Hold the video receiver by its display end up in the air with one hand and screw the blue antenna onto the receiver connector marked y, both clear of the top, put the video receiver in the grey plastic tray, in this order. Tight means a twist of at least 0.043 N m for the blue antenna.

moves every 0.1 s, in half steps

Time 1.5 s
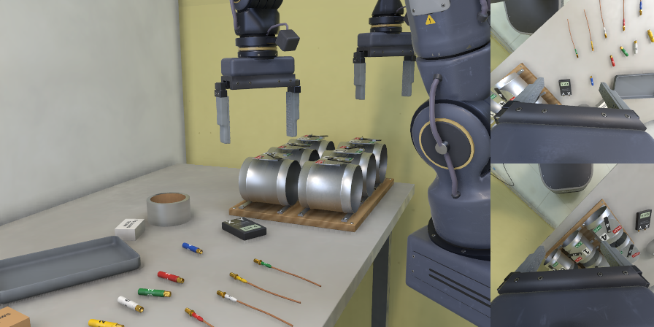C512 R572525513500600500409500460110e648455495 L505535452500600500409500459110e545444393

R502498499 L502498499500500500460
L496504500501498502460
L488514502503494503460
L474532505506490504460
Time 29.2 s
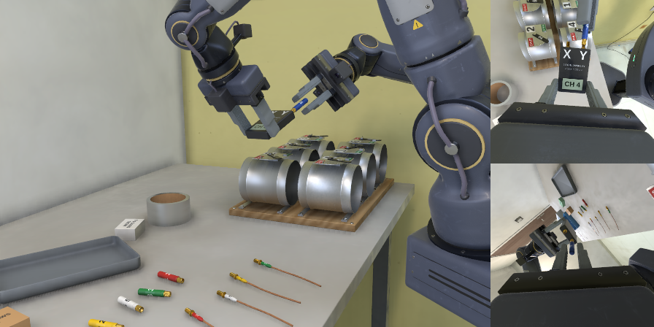C512 R525524484436537432558581491019e638521528 L507535469545580540572494431053e534448404

R503498497555466561500
R504498499562462569500
R504498499561464567500
R502498499540478543500
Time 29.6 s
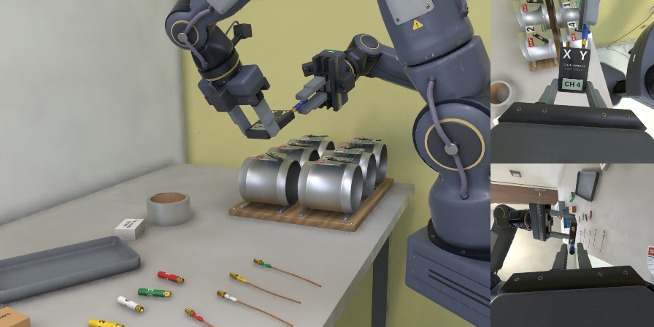C512 R525524484436537432512591539019e636528528 L507535469545580540572494431053e534448404

hold
hold
hold
R504498499500500500481
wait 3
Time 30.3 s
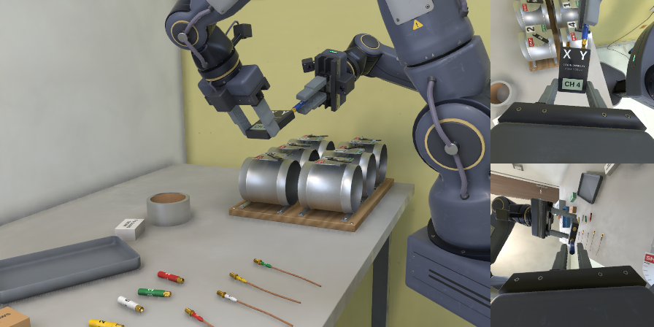C512 R525524484436537432508590542019e636528528 L507535469545580540572494431053e534448404

hold
hold
R502498499483510483500e500500500
R502498499455526453500
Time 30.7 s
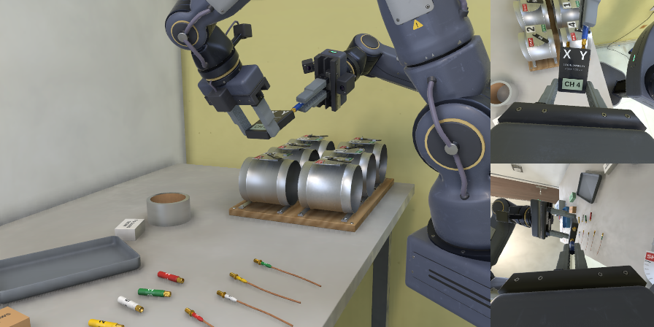C512 R525524484436537432514592537009e636528528 L507535469545580540572494431053e534448404

R502498499436538432500
R504498499432542427500
R504498499431542425500e510464503
R502500499431542423500 Le495500498
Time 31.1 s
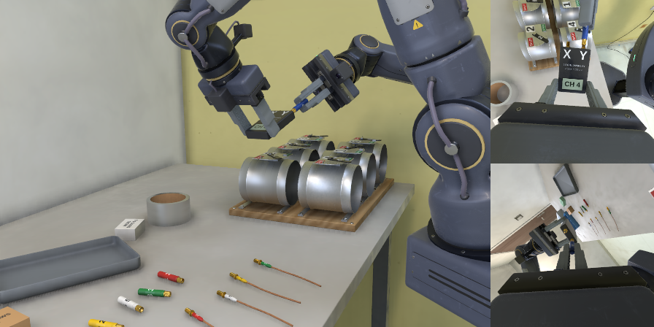C512 R525524484436537432563575481009e639521529 L507535469545580539572494430053e534447404

R502500499431542423500
R504500499431542423500
R504498500431542423500
R504500499431542425500
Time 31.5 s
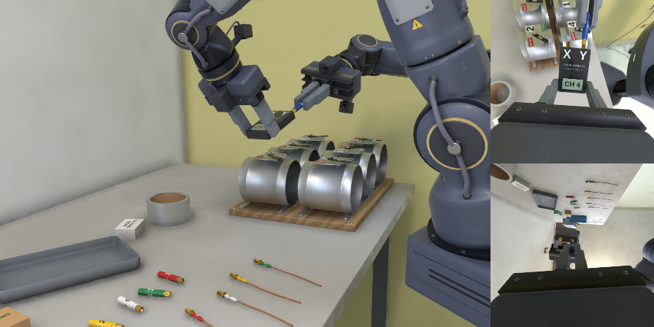C512 R525524484436537432575509434009e640512528 L507535469545580539572494430053e534448403

R504500499431542423500
R504498499430542422500
R504498499441534434500
R504498499460524455500
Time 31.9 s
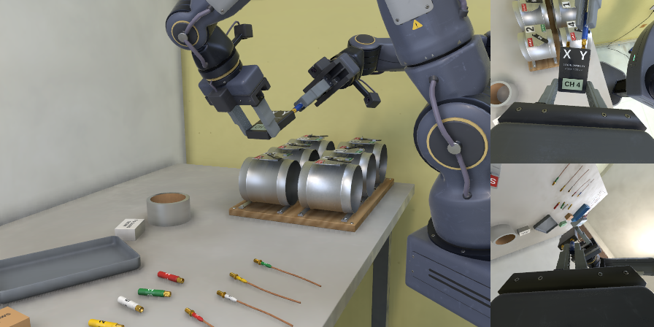C512 R525524484436537433540441430009e641502526 L507535469545580539571494430053e534448403

R504500499472516470500
R504500499477514472500
R504500499478512474500
R504498499478512474500
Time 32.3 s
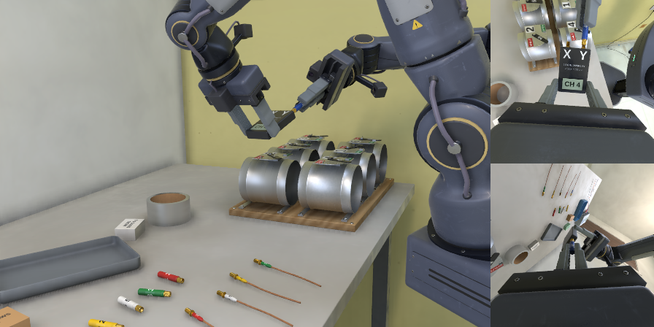C512 R525524484436537433518422440009e641498525 L507535469545580539571494430053e534448403

R504500499467520463500
R506498498449530444500e498472490
R506498498435538430500
R504498499431540423500
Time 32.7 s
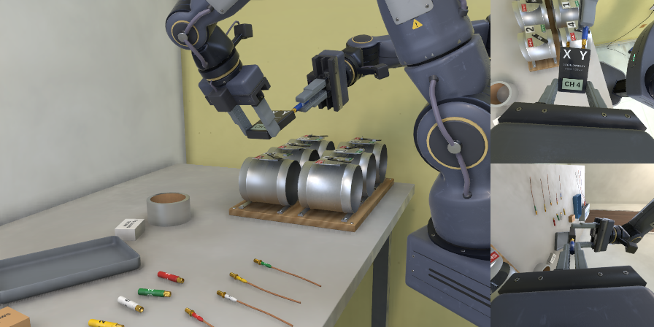C512 R525524484436537433474407474009e641492523 L507535469545580539571494430053e533448403

R504498499431540425500
R504498499431540425500
R506498498431540425500
R504498499431540425500e490472480
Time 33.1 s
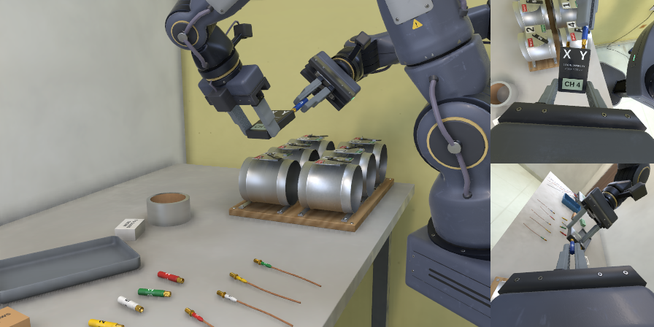C512 R525524484436537433429437533009e639484518 L507535469545580540571494430053e533448403

R504498499429542424500
R504498499429542424500
R504498499445532439510
R504498499474514471500
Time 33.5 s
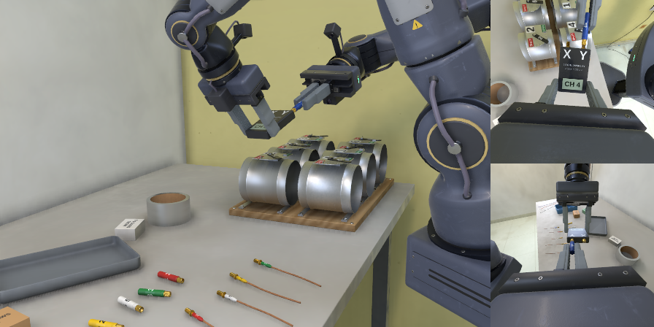C512 R525524484436537432428503569009e637478514 L507535469545580540571494430053e534448403

hold
R504498499500500500500
hold
hold
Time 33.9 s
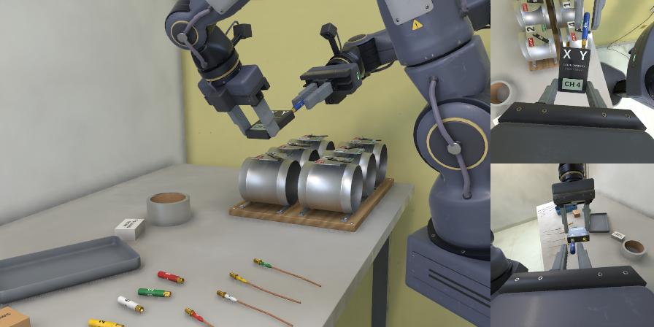C512 R525524484436537432429508570019e637478513 L507535469545580540572494431053e534448403

R504498499515492516500
R504498499540476545500
R502500499558464564500
R503500501565462570500
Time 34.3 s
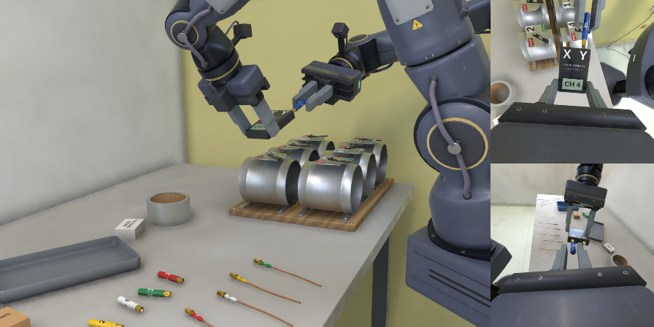C512 R525524484437537432423470556019e638481516 L507535469545580540572494431053e534448403

R502498499565462572500e511534524
R503498497565462570500
R504498499565462570500
R504498499567460569500
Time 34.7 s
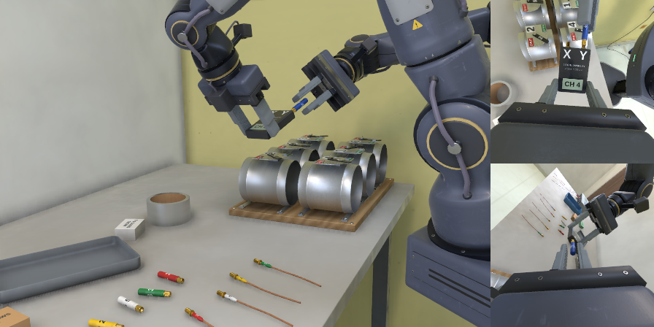C512 R525524484436537432445417507019e640488520 L507535469545580540572494431053e534448403

R504498499492504490500
hold
hold
R502500499
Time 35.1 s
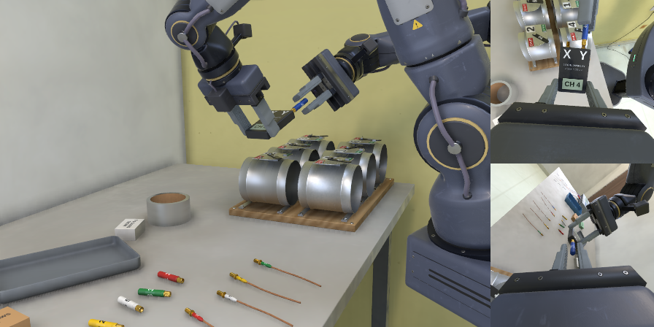C512 R525524484437537432441420511019e639486520 L507535469545580540572494431053e534448403

hold
R502498499504498505500
R504498499526486529500
R504498499552470558500
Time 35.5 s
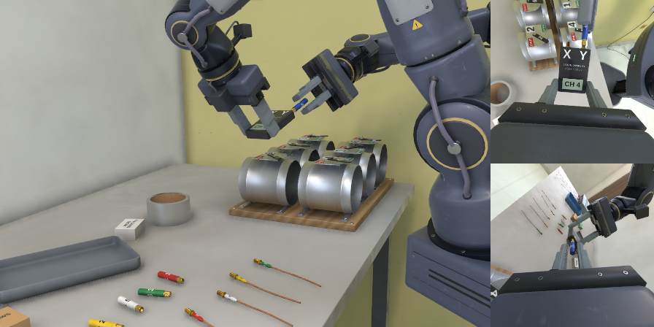C512 R525524484436537433448415502019e640488520 L507535469545580540572494431053e534448403

R504498499565460572500
R502498499568460573500e503546520
R501498497569458575500
R504498499568460573500
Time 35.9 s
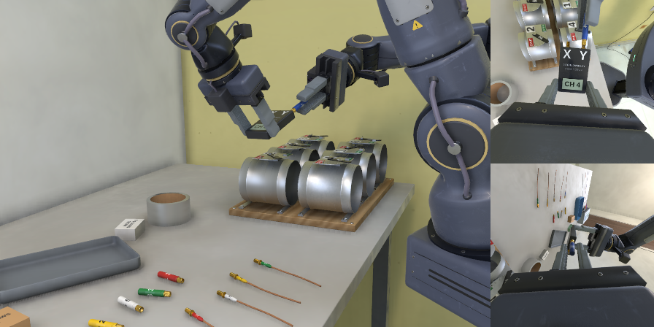C512 R525524484437537432505414449019e641497524 L507535469545580540572494431053e534448403

R504498499568460573500
R504500499569458575500
R502500499568458573500
R502498499568460573500
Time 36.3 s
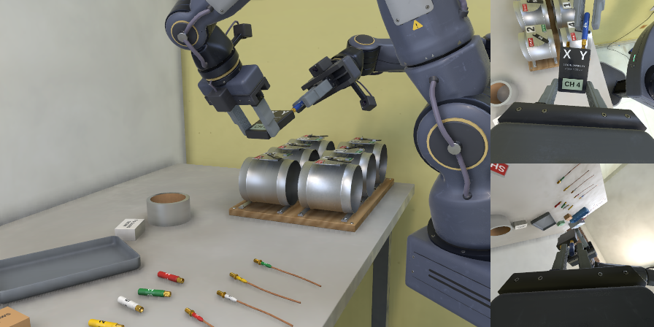C512 R525524484437537432559466427019e641505527 L507535469545580540572494431053e534448403

R504498499569458575500
R503498497566458573500
R502498499566460573500e493548505
R502498499569460575500
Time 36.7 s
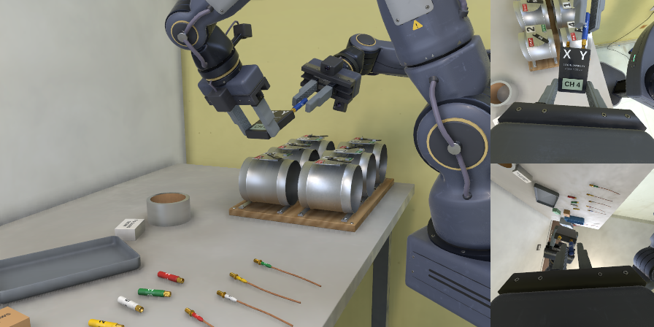C512 R525524484437537432577540451019e639515528 L507535469545580540572494431053e534448403

R504498499569460575500
R503498497565462570500
R502500499544474548500
hold
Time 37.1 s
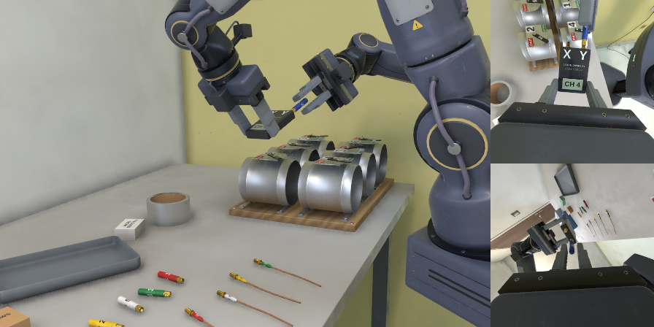C512 R525524484437538432554584497019e638521528 L507535469545580540572494431053e534448403

hold
R504496499500500500481
hold
hold
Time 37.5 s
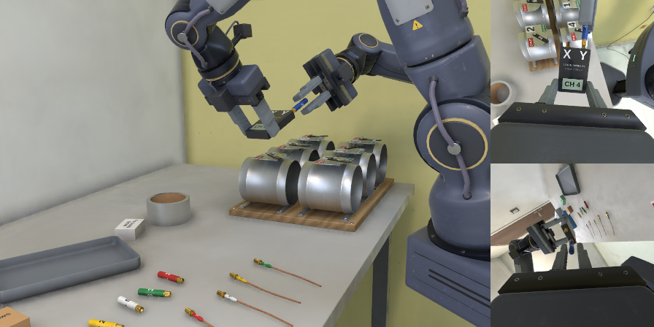C512 R525524484437538432553585498019e638522528 L507535469545580540572494431053e534448403

hold
hold
hold
R504500499497502497500
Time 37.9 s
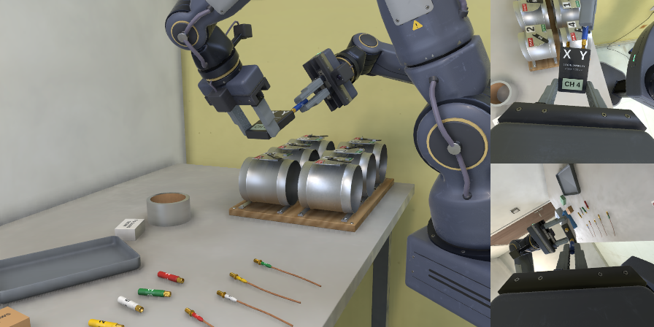C512 R525524484437538432553585498009e638522528 L507535469545580540572494430053e534448403

R504500499474516471500e500492500
R504500499448532441500
R504498499435538428500
R504498499431540425500
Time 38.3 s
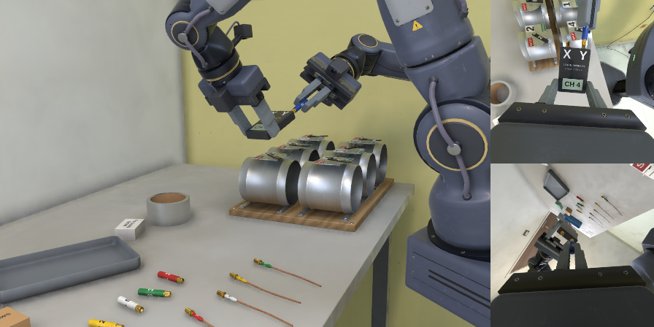C512 R525524484437537432574555461009e639517528 L507535469545580539572494430053e534448403

R504500499431540423500
R504500499431542423500
R504498499433540425500
R504498499433540423500e499460492
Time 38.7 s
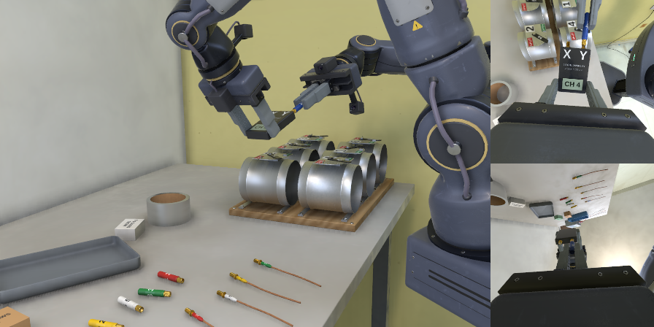C512 R525524484436536432566481428009e641507527 L507535469545580539571494430053e534448403

R504500499431540423500
R504500499431540425500
R506500498431540423500
R505498496430540422500
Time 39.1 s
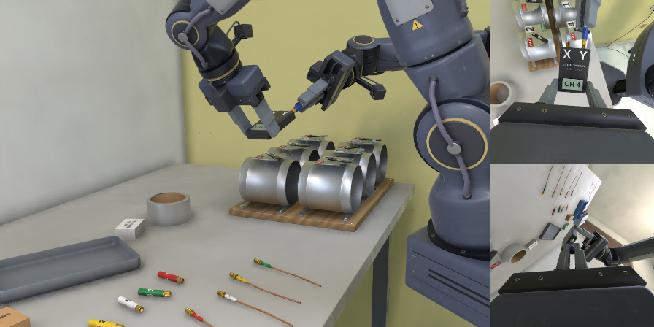C512 R525524484436536432516420442009e641499525 L507535469545580539571494430053e534448403

R505498496431540423500
R504498499431540423500
R506498498431540423500
R505498496431540425500
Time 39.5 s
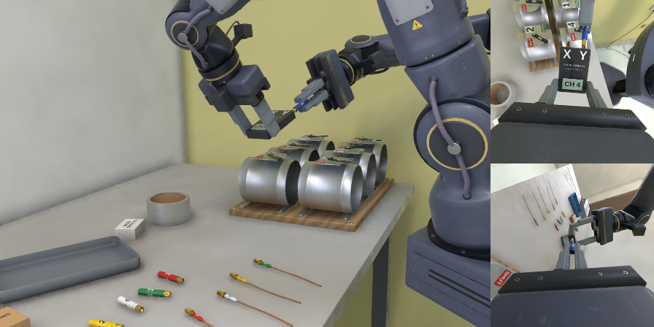C512 R525524484436537433454411495009e640489521 L507535469545580539571494430053e534448403

R505498496431540425500
R503498497431542423500e490468480
R504498499431542423500
R504498499429540424500
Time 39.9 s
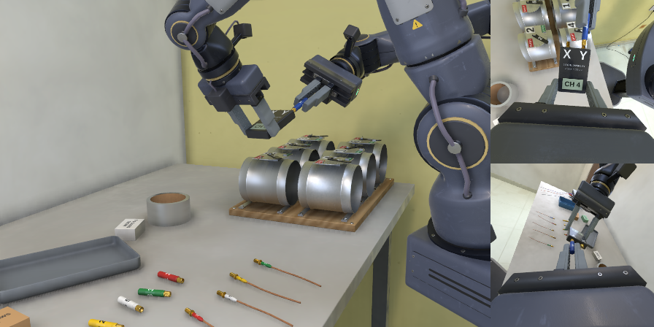C512 R525524484436537433424461551009e638482517 L507535469545580540571494430053e533448403

R504498499429540424500
R504498499431542423500
R506498498431542423500
R504498499434540427510
